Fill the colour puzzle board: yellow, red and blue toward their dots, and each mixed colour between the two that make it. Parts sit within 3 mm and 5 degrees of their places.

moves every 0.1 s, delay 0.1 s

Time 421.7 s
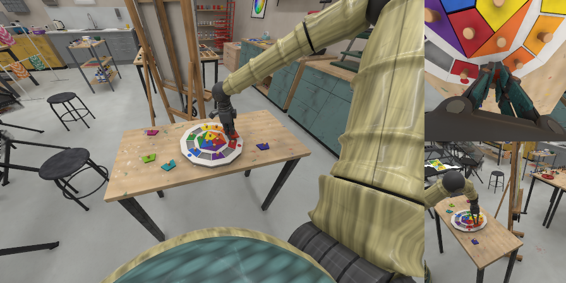C543 R520623399524597506520489597013e586494344 E479543

hold
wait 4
R498503500
R496507500500501499500
R495507499
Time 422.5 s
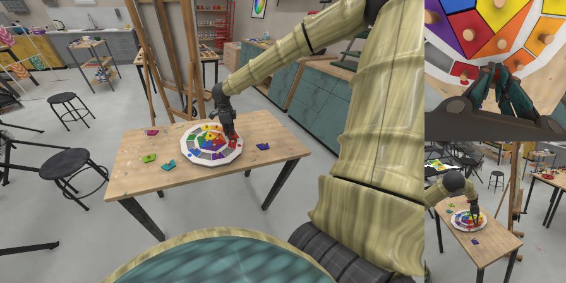C543 R519624399524597506520489597013e586494345 E479543

R495505499500500500500
R496502498499500501500e503505503
R496501499499500502500
R498501500499500504500
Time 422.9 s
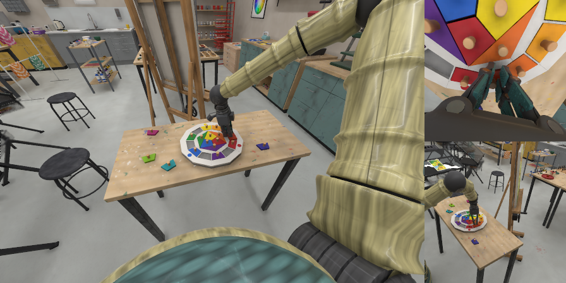C543 R517626399524597505521490597013e584495346 E479543

R500500500499500507500
R501500500498500509500
R502501500497500511500
R503502500497500511500
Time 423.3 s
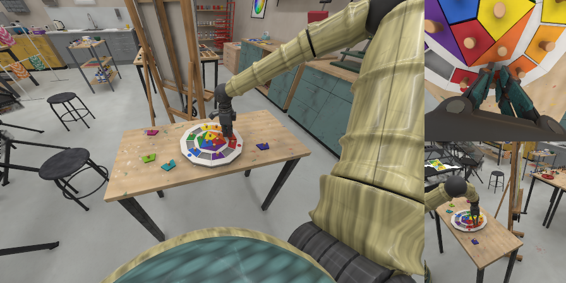C543 R517626399513599503522495597013e591499346 E479543

R503501500497500510500
R502501500498500506500
hold
hold
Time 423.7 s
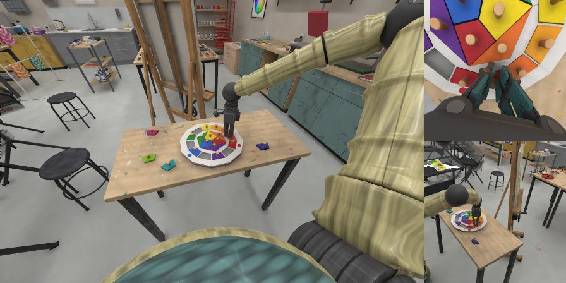C543 R518626399501600499522501598013e603505344 E479543

R499500500500500500511
hold
hold
hold
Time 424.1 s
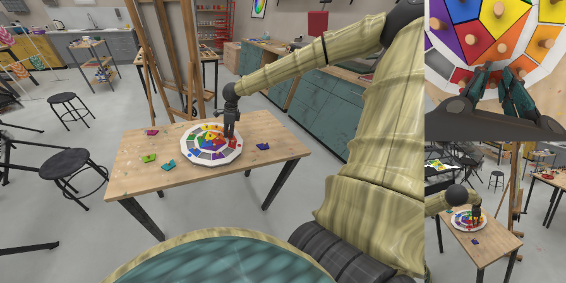C543 R518627399501600499522501598024e603505344 E479543

hold
R497494500
R493488501e499497499
R485485501e492496502
R475486502500499500512e482493505
